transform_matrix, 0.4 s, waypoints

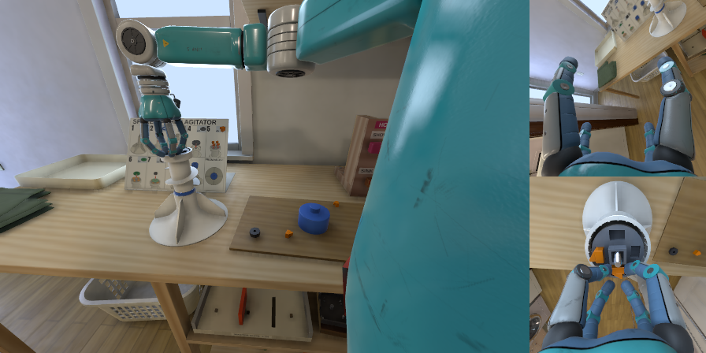R 554 -296 235, -3 3 -100, -98 19 3, 21, tips 0 -18 123, 19 0 123, 0 16 121, -15 0 121. L 382 254 457, 70 -53 -48, -66 -73 -15, 126, tips 0 73 123, 73 0 123, 0 -73 123, -73 0 123. Base. Head -57 26. Camera 127 -77 369, 50 -75 -43, -83 -55 0
right matrix: -0.193 -0.981 -0.026 0.554 -0.981 0.192 0.031 -0.296 -0.025 0.032 -0.999 0.235; gripper: 0.021; thumb: 0.000 -0.018 0.123; index: 0.019 0.000 0.123; middle: 0.000 0.016 0.121; ring: -0.015 0.000 0.121
left matrix: 0.274 -0.661 0.699 0.382 -0.425 -0.735 -0.528 0.254 0.862 -0.152 -0.483 0.457; gripper: 0.126; thumb: 0.000 0.073 0.123; index: 0.073 0.000 0.123; middle: 0.000 -0.073 0.123; ring: -0.073 0.000 0.123
base: 0.000 0.000 0.000
head: -0.987 0.449

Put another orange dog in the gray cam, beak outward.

right matrix: -0.193 -0.981 -0.028 0.554 -0.981 0.192 0.033 -0.296 -0.027 0.034 -0.999 0.234; middle: 0.000 0.016 0.122; ring: -0.016 0.000 0.122
left matrix: 0.274 -0.661 0.699 0.383 -0.425 -0.735 -0.528 0.254 0.863 -0.153 -0.482 0.457
